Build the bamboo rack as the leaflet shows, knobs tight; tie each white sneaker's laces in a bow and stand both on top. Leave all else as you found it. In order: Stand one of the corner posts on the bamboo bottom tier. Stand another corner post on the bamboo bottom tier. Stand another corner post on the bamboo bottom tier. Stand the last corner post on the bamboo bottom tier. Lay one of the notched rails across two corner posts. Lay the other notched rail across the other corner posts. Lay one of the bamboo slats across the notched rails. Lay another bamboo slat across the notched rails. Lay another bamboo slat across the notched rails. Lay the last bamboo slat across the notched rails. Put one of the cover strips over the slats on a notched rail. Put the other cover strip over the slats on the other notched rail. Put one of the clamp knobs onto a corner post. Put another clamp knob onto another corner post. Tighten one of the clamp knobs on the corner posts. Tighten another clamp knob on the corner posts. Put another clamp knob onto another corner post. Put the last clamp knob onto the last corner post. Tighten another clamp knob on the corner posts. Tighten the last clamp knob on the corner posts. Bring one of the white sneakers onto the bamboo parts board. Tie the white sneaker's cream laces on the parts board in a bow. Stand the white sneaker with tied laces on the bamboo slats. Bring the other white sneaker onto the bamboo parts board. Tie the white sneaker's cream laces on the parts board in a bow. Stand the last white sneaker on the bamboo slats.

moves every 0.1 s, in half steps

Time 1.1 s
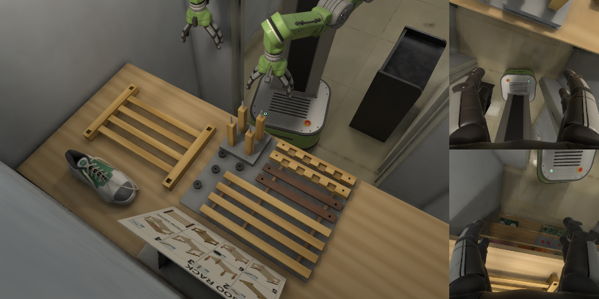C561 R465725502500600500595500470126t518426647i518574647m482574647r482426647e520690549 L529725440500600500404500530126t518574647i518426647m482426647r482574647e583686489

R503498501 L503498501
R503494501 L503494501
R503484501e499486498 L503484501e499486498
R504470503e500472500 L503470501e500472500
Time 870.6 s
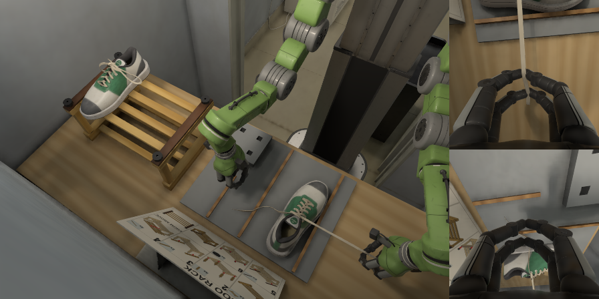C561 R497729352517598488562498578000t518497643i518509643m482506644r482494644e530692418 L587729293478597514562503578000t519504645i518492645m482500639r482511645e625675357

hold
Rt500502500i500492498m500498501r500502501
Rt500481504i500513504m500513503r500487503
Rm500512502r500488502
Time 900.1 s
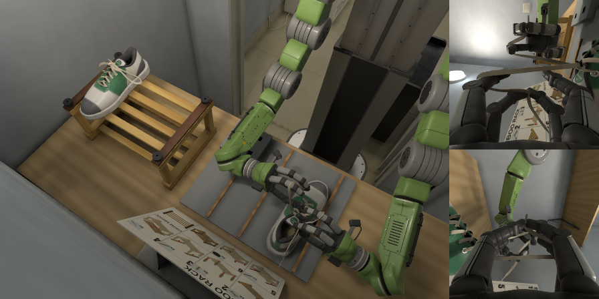C561 R543709332581480445483402512000t518497644i518508644m482531646r482463646e536701427 L541709313418479554482598511052t519537646i518469646m482501639r482511644e617688344

hold
hold
hold
R495500494501498497500e488482481 L509498513498500501500e502492504
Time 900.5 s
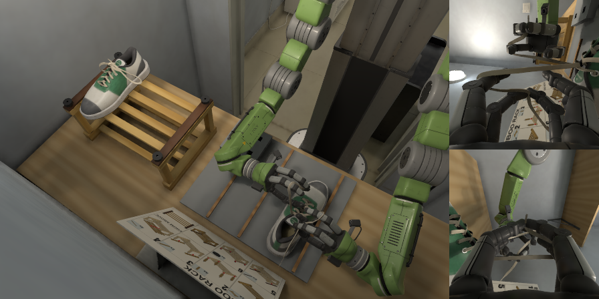C561 R543709332581480445483402512000t518497644i518508644m482531646r482463646e536701427 L541709313418479554482598511052t519537646i518469646m482501639r482511644e617688344

R489502483504498495500 L515500524496500502500
R484502477505498497500 L519504528495500503500
R485506479506500499500 L518506527495498503500
R486506478506502503500 L512514528495500498500
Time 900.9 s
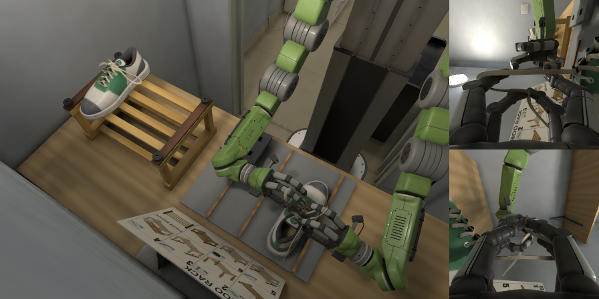C561 R540710329582479446480402507000t518497644i518508644m482531646r482466646e532698421 L544710317418480554480598506054t517540646i518469646m482501639r482511644e620690349

R496514484506500508500 L505518522495500494500
R502512495504500507500 L500510509
hold
hold
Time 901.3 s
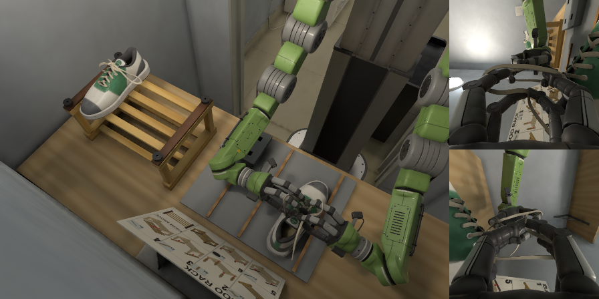C561 R539713326582484446484401505000t518497644i518508644m482531646r482463646e531697419 L545713319418484554483598504052t519538646i518469646m482501639r482511644e621692352

hold
L502498504499500498500
hold
Li500491500
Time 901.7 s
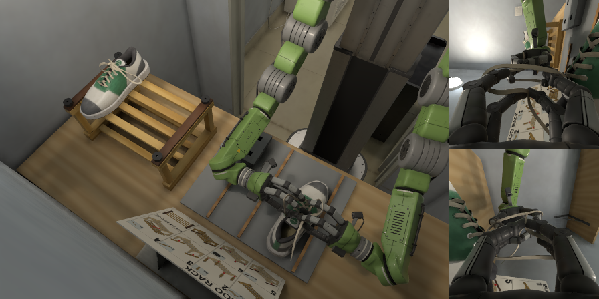C561 R539713326582484445484401505000t518497644i518508644m482531646r482463646e531697419 L545713319418485554484599504052t519538646i518469646m482501639r482511644e621692352

Li500484500
Li500484500
Li500490500
hold
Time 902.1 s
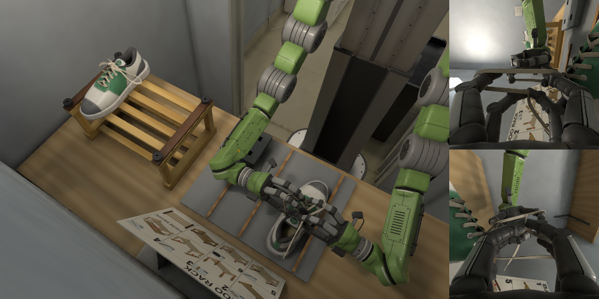C561 R539713326582484445484401505000t518497644i518508644m482531646r482463646e531697419 L545713319418485554484599504066t519537646i518456647m482500639r482511644e621692352

L501498502
hold
hold
hold
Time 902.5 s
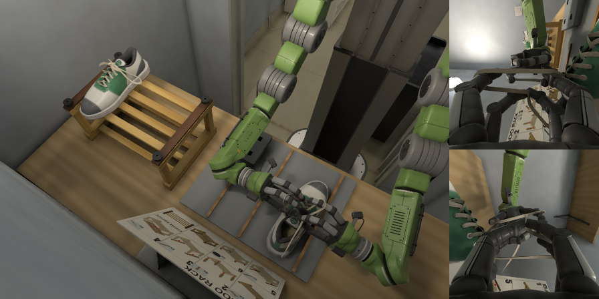C561 R539713326582484445484401505000t518497644i518508644m482531646r482463646e531697419 L545713319418484554484599504066t519537646i518455647m482500639r482511644e621692352

hold
hold
hold
L500498504
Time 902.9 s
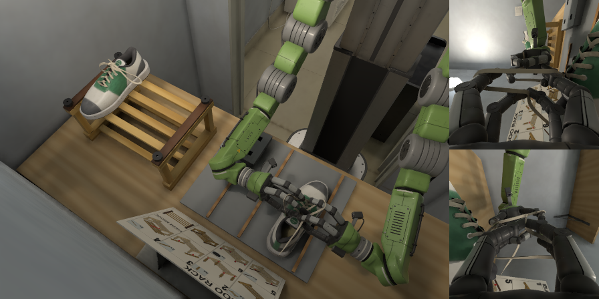C561 R539713326582484445484401505000t518497644i518508644m482531646r482463646e531697419 L545713319418484554484599504066t519537646i518455647m482500639r482511644e621692352

hold
hold
hold
Rm500508500
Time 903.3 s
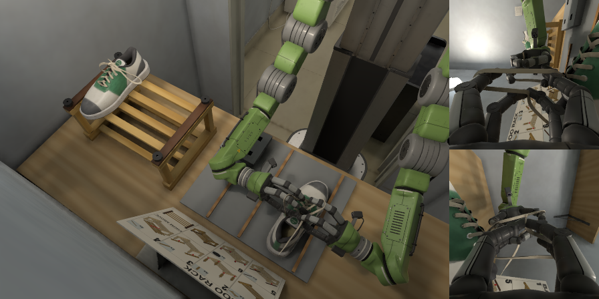C561 R539713326582484445484401505000t518497644i518508644m482531646r482463646e531697419 L544713319418485554484599504066t519537646i518455647m482500639r482511644e621692352

Rm500516500
hold
Rm500511500
hold
